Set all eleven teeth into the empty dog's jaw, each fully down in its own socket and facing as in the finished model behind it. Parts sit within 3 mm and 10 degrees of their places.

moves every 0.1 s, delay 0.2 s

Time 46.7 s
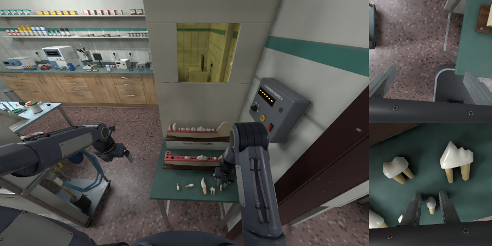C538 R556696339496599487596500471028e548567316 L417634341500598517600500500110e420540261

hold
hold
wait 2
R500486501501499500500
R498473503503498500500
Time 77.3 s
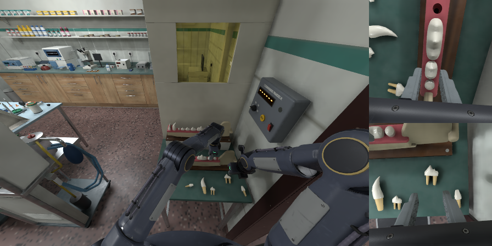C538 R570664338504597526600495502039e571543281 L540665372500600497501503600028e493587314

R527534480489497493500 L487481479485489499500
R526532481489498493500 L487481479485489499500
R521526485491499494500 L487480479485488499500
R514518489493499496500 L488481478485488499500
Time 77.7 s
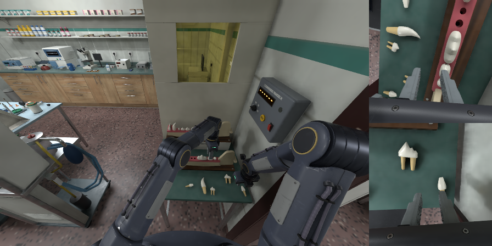C538 R581679330512599510599487507017e571550294 L536657364503598479486521597033e488583315

R507509494 L488481478485489499500
L488480479485489499500
L488480480485489500500
R499498499 L489481480486489500500
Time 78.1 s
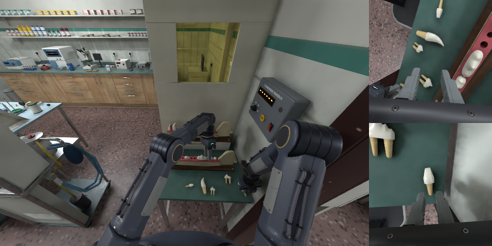C538 R587686327517599502598483509017e570554299 L531649356509591460472541587033e481579316

L490485484488491499500
L493488488491493499500
L496494493495496500500
L498497496
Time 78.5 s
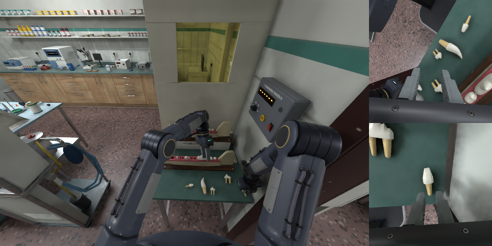C538 R587686327517599502598483509017e571554299 L528642349517582446461556573033e476576317

hold
hold
R500511499500499499500
R501522500
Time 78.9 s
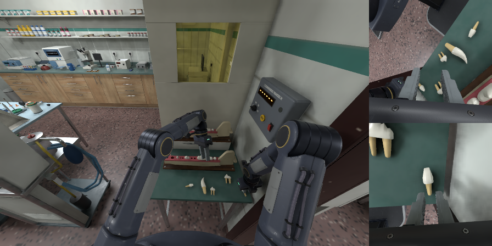C538 R587686327517599502598483509017e570554299 L527641348518581444459558570033e475576317

R501525500
R502519500
R501510499
hold
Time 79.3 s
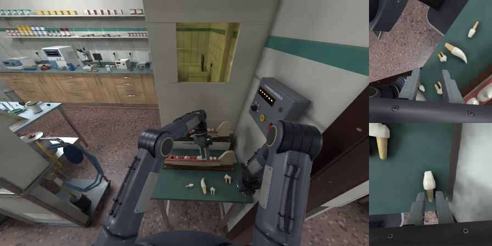C538 R588694327518598502598482510017e569561308 L527641348518581444459558570033e475576316

hold
R499499499500500500492
hold
hold
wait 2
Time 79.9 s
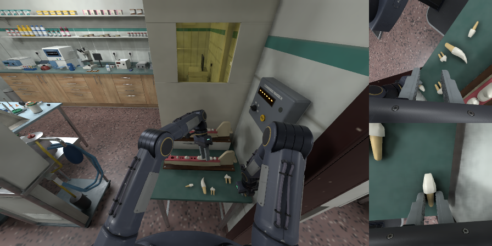C538 R588696327517598502598482510017e569562308 L527641348518581444459558571033e475576317

hold
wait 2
R497486500
R493473500502499501500
R482461503506498502500
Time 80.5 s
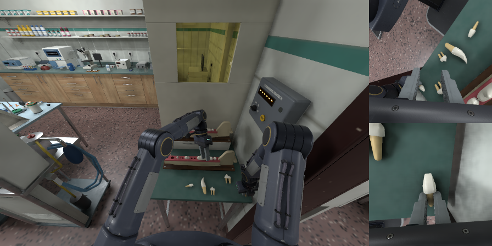C538 R588694327517598502598482510010e569561307 L527641348518581444459558570033e475576316

R471460505510497504500
R461464509514495506500
R457471510516494507500
R456476511516494507500
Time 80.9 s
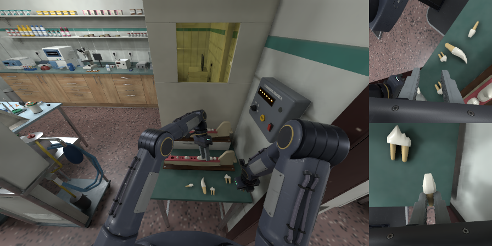C538 R578679329512598516598486513010e567548292 L527641348518581444459558571033e475576317

R455477511517494507500
R454476511517494508500
R454476510517494508500 L499499499
R454476510517494507500
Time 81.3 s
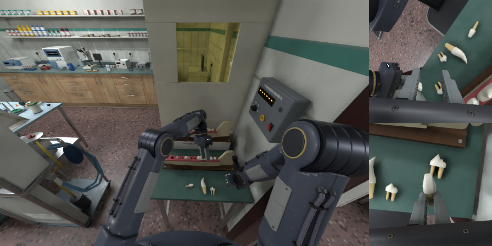C538 R560669334500592538598493519010e558542283 L527641348518581444459558570033e475576317

R455476510517494507500e467494489
R454475510517494507500
R457476509517494507500
R465480507514495506500
